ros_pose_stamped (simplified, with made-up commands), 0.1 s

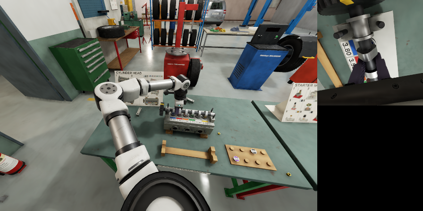R 754 -42 954, 1 0 -100, 100 0 1, 22. Base. Camera 253 12 1477, 71 10 -69, 14 -99 0
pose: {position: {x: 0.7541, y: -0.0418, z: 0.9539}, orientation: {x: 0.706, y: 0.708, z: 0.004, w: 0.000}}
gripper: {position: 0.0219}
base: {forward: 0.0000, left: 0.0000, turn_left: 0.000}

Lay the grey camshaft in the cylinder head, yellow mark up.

pose: {position: {x: 0.7530, y: -0.0420, z: 0.9543}, orientation: {x: 0.706, y: 0.708, z: 0.003, w: 0.002}}
gripper: {position: 0.0003}
base: {forward: 0.0001, left: 0.0000, turn_left: 0.000}
